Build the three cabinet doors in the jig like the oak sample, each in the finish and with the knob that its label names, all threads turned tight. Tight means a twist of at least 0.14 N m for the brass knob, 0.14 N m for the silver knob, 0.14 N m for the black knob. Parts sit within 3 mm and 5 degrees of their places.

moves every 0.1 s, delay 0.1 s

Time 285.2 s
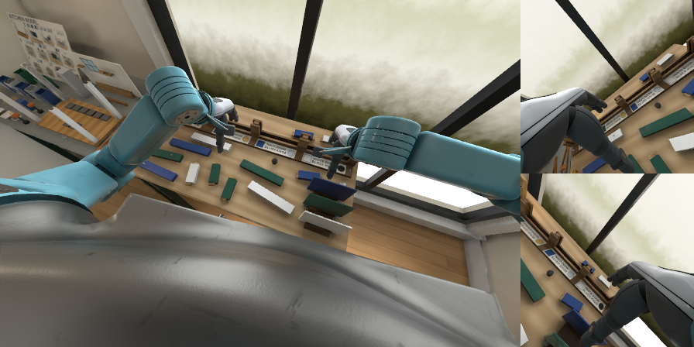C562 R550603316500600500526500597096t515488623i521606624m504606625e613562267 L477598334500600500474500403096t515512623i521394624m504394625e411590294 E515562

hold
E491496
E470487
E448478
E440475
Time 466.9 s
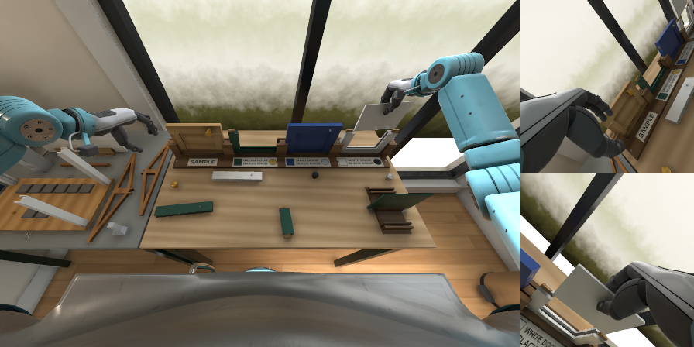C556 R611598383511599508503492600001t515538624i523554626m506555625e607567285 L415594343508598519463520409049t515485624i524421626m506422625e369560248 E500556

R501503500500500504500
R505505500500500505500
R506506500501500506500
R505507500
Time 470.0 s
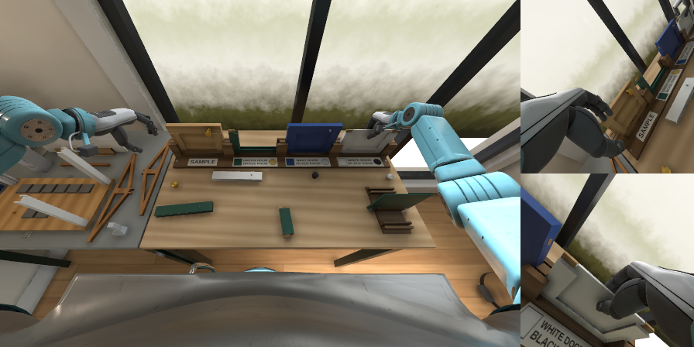C556 R613627383502600508504492600001t515538624i525553626m506555625e601576284 L415594343508598519463520409049t515485624i524421626m506422625e369560248 E500556

Rt500501500i500499500m500499500 L513513503498497497500
Rt500499500i500501500m500501500 L523524506496495495500
Rt500498500i500502500m500502500 L531533507495494493500
Rt500498500i500503500m500503500 L536539508494493491500
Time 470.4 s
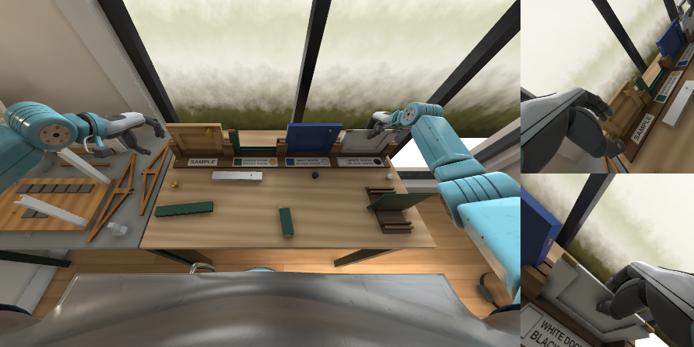C556 R613627383502600508504492600003t515536625i525554626m506555625e601576284 L421599344511598516467519407049t515485624i524421626m506422625e372566251 E500556

Rt500497500i500503500m500503500 L538541508493492491500
R500499500t500496500i500506500m500504500 L540541508493492491500
R500498500t500498500 L540542508493492491500
R500494500 L539543508493492490500
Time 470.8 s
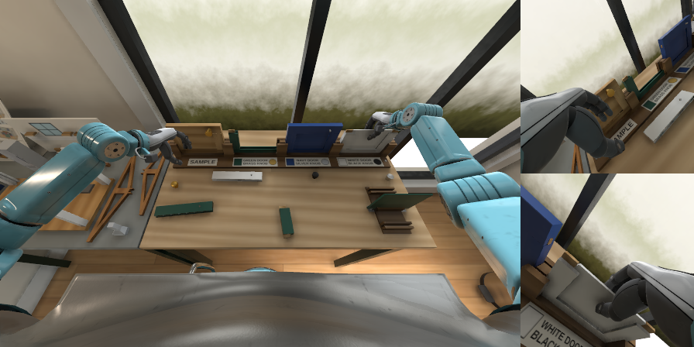C556 R613627383502600508504492600010t515533625i524558626m506559625e601576284 L437616347523597508480513403049t515485624i524421626m506422625e384582257 E500556

R500488499m500501500 L539542508494492491500
R500478498m500501500 L537540508494492491500
R498471495500499500500 L535537507494493492500
R492469487501497501500 L526529505495495494500
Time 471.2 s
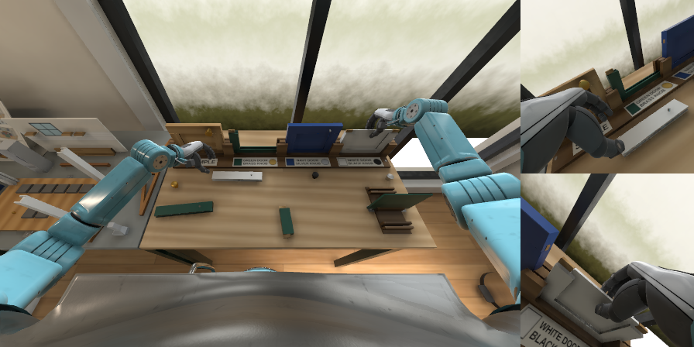C556 R613622382502600508504492600014t515532625i524562626m506561625e603575283 L454634350535593502493505400049t515485624i524421626m506422625e399594261 E500556

R485470476502493501500 L517518503498496496500
R477473464503489501500e530502464 L508508501499498498500
R471475455503487501500 L503503500
R467477449503485502500
